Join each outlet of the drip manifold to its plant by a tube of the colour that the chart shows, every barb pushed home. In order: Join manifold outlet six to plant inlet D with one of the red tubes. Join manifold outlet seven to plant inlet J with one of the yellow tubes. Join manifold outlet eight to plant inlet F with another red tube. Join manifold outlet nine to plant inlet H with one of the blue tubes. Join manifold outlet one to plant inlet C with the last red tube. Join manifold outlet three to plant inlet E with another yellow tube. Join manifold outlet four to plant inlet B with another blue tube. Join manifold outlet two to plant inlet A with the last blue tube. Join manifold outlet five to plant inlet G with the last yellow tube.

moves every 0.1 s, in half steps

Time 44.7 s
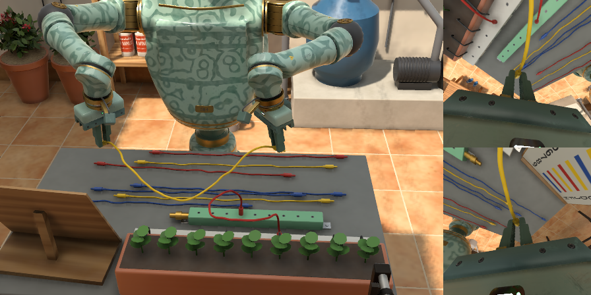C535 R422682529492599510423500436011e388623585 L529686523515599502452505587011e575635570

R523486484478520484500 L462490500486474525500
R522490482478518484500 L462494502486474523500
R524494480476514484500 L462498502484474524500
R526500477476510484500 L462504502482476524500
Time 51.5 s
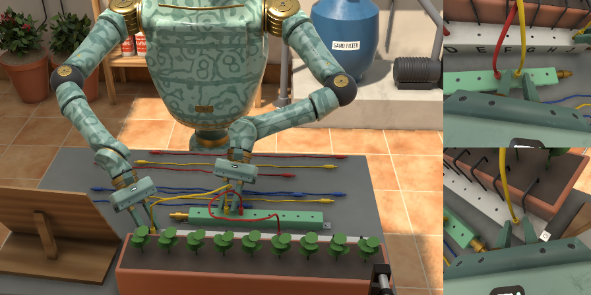C535 R451730498546569445423500436024e387668585 L497734519475570434406500535023e577676577

R482472522 L505480516
R473458535 L508472525498500500500
R466448543500500502500 L511466533502502496500
R462446548505498506500 L516464539507508487500
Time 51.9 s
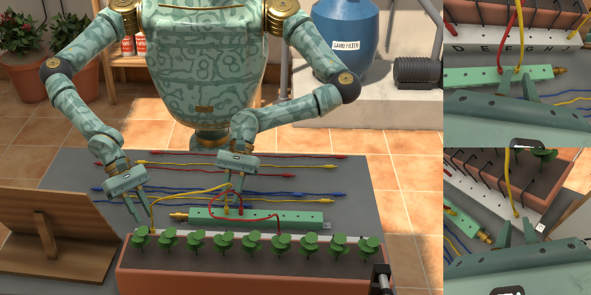C535 R445722504546569444423500436024e377663589 L498729524475570433406500535023e581675578

R465452550507494511500 L516462543512516479500
R470464549512492519500 L518468540516518474500
R476476548514490525500 L518472538517520472500
R478484548517488527500 L518476537517520472500
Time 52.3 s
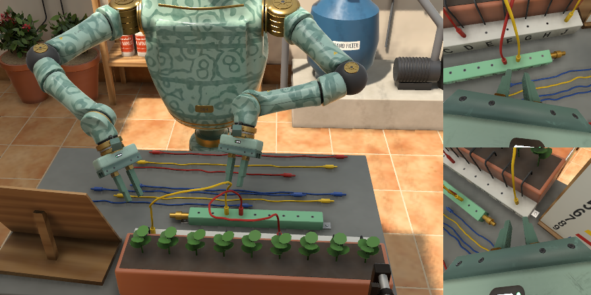C535 R439715514539578451426495433024e370654593 L502722532480580443412511547023e584666577

R477490552517488527500 L519480534517520470500e495454484
R477492554517488527500 L519482532517520470500e493456485
R477494556517488527500 L519484532517520472500e489458485
R479496556517488529500 L517488533517520472500e487466485
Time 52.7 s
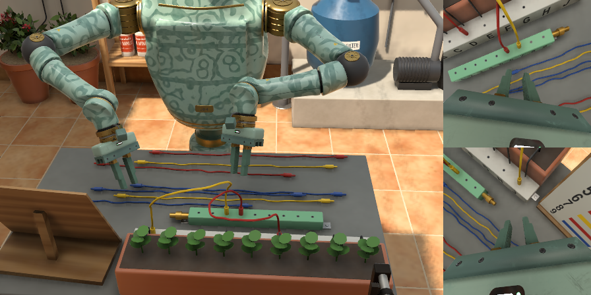C535 R434713525527589463433489426024e368647594 L506718539490589455423522560023e583658574

R479498558519488528500 L519490530517520470500
R479500558519488528500 L519490530517520470500
R479502558517488529500e508466495 L521490530517520472500
R480502560517488529500 L521492530517520472500
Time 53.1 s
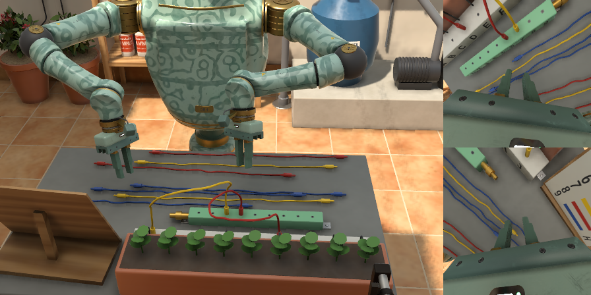C535 R430713536511596475442486420024e369641594 L510716545502594466438528573023e580652572

R480502560519488528500 L521496530517520470500
R478504560519488528500 L521498530517520470500
R478504560517488531500 L521498530517520470500
R478506560517488531500 L523500530517518472500
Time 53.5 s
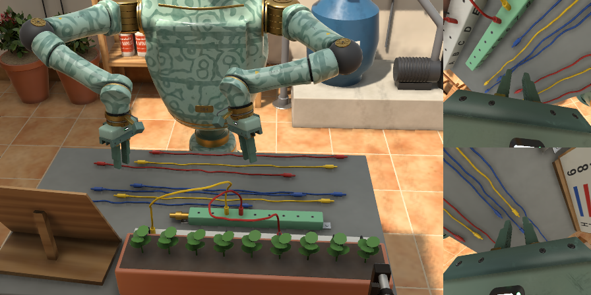C535 R425714549493599486452484414024e371636593 L514716551518596476455529585023e576647569

R478506560517488529500 L523502530517518472500
R478508560519488528500 L523502528517520472500
R477510558519490528500 L523504528517520470500
R478512560517488531500 L525506528517520470500
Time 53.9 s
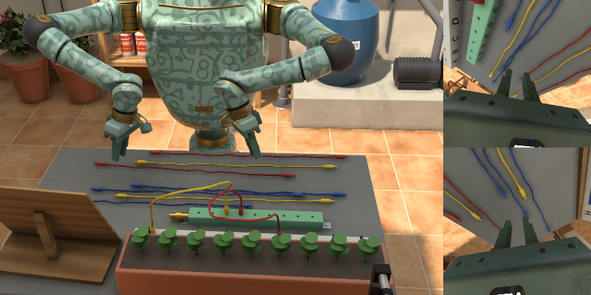C535 R420716561474597496462486409024e375632590 L519717557534593484473525593023e570644567

R475514559517488531500 L527510528517520472500
R475514559517488531500 L527514528515520472500
R475518557517488531500 L527516528515520472500
R475522557519488528500e534514477 L529520527517520472500
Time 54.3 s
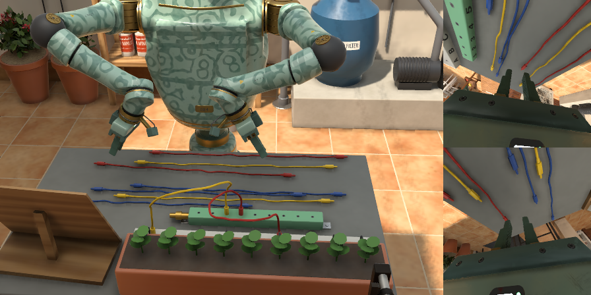C535 R415720573454589504472490404024e382631586 L525720563550586489492518598023e564643565

R473526555519488528500e532534477 L529526525517518472500
R473534551517488529500e528546477 L530534523515518472500
R470542545515490529500e518566482 L532542521516518474500
R473544535512492523500e513568489 L530544515514516477500
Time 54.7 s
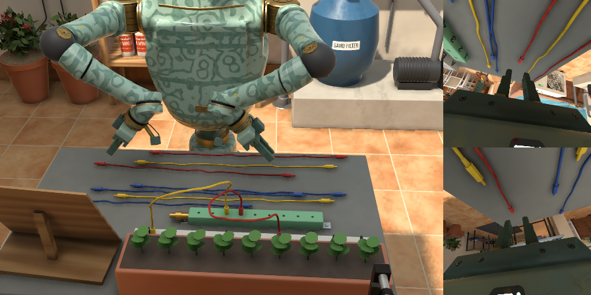C535 R409727583437577509482497402024e387640582 L531726567564576491507506600023e558648563

R477546528510492519500e506568495 L527548513510514481500
R482540518e498556502 L521542508505508489500
R489528509502498504500e487542509 L514530501
R494514505 L506516499
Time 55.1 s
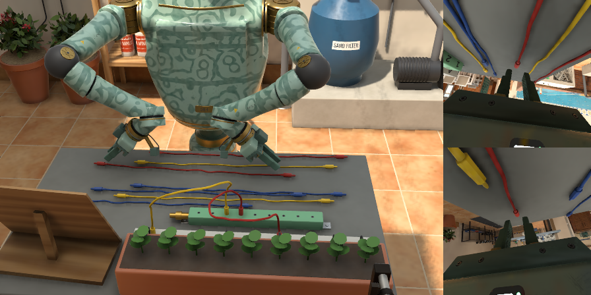C535 R405735587430571511485500401024e387652582 L536735569570570490514500599023e556655564

L502504502
hold
hold
R486510503 L512510497
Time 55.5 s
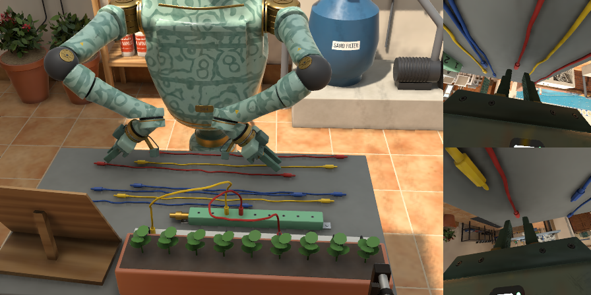C535 R405736587430570511485500401024e387653582 L536736569570570490514500599023e556656564

R474520504500498498500e468526521 L524520496500500502500
R471526507e458538528 L528528497
R474526506e468534525 L524526498
R480520504e481522516 L518520498
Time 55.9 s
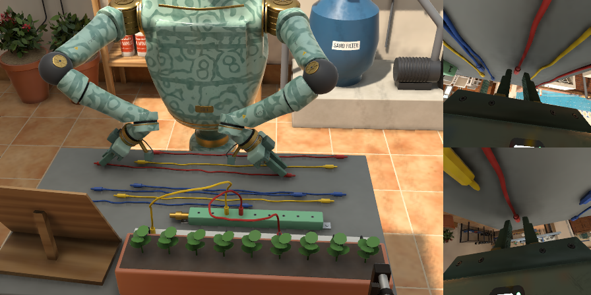C535 R400741588430571510486500401024e380659587 L541741568570571490514500599023e561660565

R488514503 L512514499
R494508503 L508508499
L504504500
R498502500
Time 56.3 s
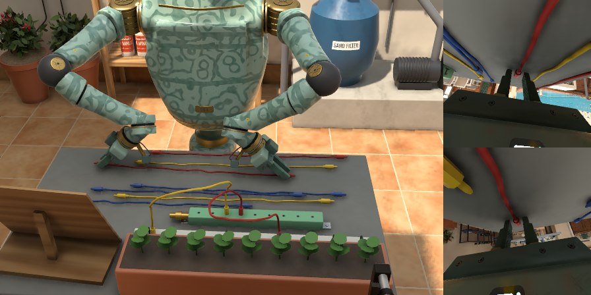C535 R398743588430571510486500401024e379661588 L543743568570571490514500599023e563662566

hold
R498502502500500500476 L498498500500500500476
hold
hold
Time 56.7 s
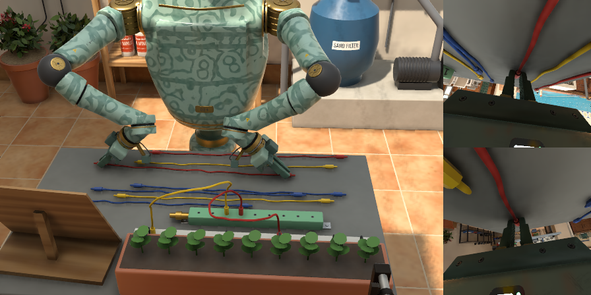C535 R398743588430571510486500401011e379661588 L543743568570571490514500599011e563662566

L500500502
hold
R500500502
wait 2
R500476500500504498500 L500474500500496502500
R502450498500508496500 L500448498501492506500e520460500
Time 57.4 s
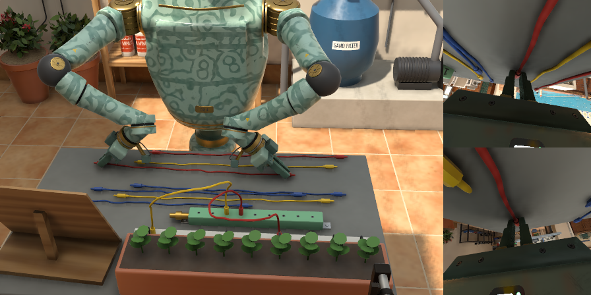C535 R398742588431571510485500401011e378659588 L543742568569571491513500599011e563660566

R507420491499514492500 L498420496501486510500e528436501
R511404489499520490500 L495406494501482510500e530424503
R518396480497524486500 L493396491501476512500e535418509
R524400476495528484500 L491398487502472516500e534422515
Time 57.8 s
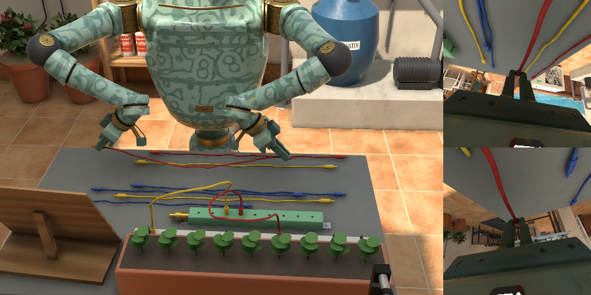C535 R400723585438577517473500404011e374644590 L542723567564577499501501600011e570646567

R533404469494532482500 L490404483500470518500
R539412464492534483500 L488412479498468518500
R541422462492532483500 L486422475498468520500
R542430460490532481500 L485428471496468520500
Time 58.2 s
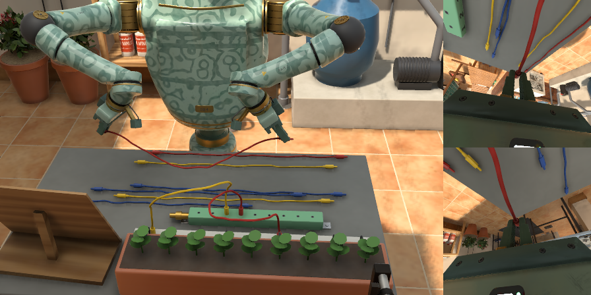C535 R408705578454585525452500412011e373630593 L539705562551585511479500598011e577632572

R546440457488532481500e505470506 L485438469494468521500
R550446457486532481500e506480501 L485442465492468521500
R552454455484532483500e512482497 L484450463490470521500
R554458455482530482500 L484454459488470521500
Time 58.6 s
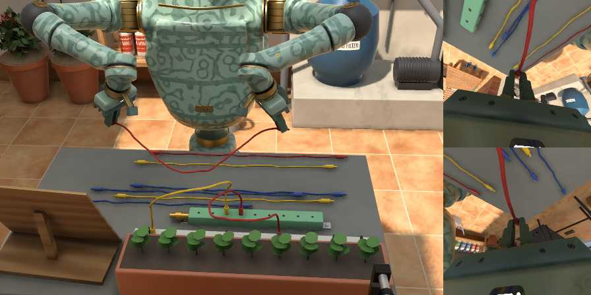C535 R418693569472592526433500425011e374624593 L536692555534593516457500590011e582626576

R558464452480528482500 L482460458488472523500
R562466450478528482500 L480462454486472523500
R566474450478526482500 L479470452484474524500
R568478449476524482500 L479474448480476524500
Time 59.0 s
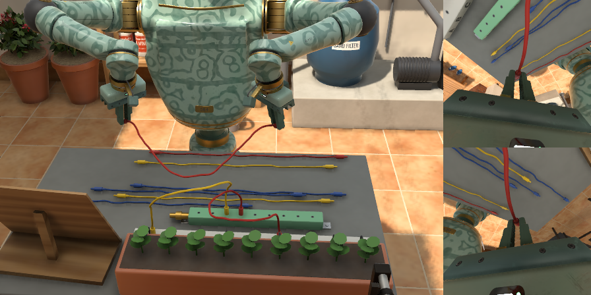C535 R431686559488598516420500440011e378622591 L532685546516598512440500580011e584625578

R573484447472520481500 L474480442478478526500
R577490444468518481500 L472486438476482526500
R581500442466512481500 L468494435474486527500
R583508442466506481500 L468502433472492527500
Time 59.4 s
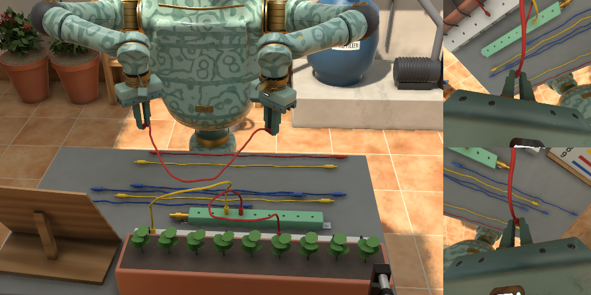C535 R447684548502600497413500451011e384623587 L526682533497600497430500571011e586628578

R583516444466500479500 L464512433472496527500
R579522448466494479500 L464520433472502527500
R574530453466488479500 L462528435472508527500
R570536455468484481500 L462534439473512529500
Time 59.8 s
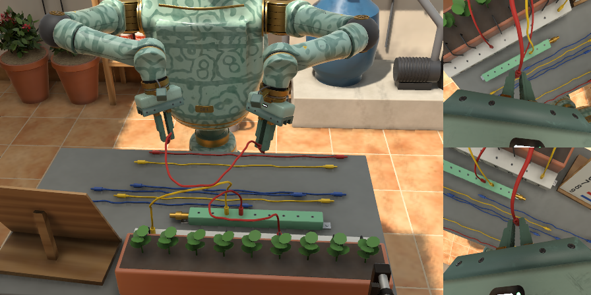C535 R463688537516595475414501448011e389630582 L519685519478595479430499572011e587637576

R565542462470480481500 L463540445474514527500
R559546464470478481500 L463544447476516526500
R551550469472476479500 L463550451478520526500
R548556471476474478500 L461556453480522526500
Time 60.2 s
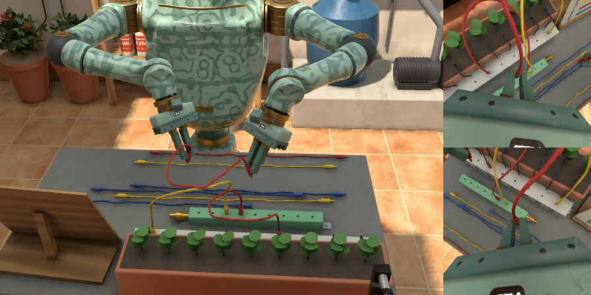C535 R476697529534585460423501436011e391643580 L511694507458585469439499579011e586649575

R542562474478474478500 L462562457480522524500
R540568476478474480500 L462570459482522524500
R536576478480476482500 L460580462486518521500
R534582481487480485500 L461588466490514517500
